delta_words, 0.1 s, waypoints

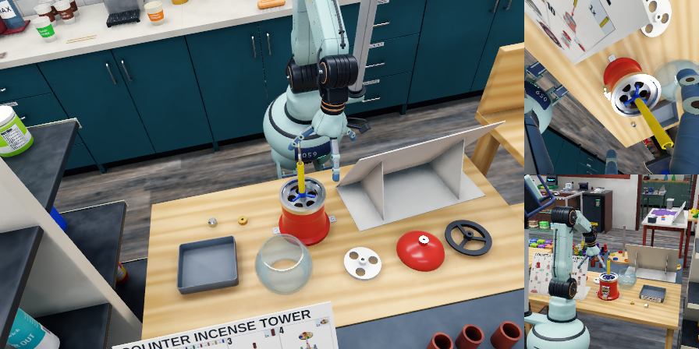R 92 704 756, -13 99 -9, -77 -16 -62, 142, tips 0 -112 126, 85 50 137, -86 49 138. Base. Camera 939, -8 70 71, 99 12 0

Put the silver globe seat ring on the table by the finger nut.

R left 4 down 46 away 1 tipaway 3 tipright 3t500500500i500500500 B500500500
